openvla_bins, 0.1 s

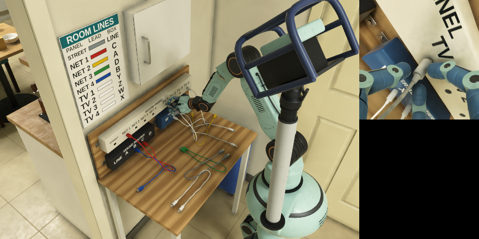R -45 -71 1631, -70 5 72, 31 -88 37, 23, tips 0 -20 147, 16 10 147, -17 10 147. Base. Camera 1200, -1 -76 -64

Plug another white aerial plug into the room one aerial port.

128 128 128 128 128 128 25 128 130 128 126 127 128 130 127 128 128 128 128
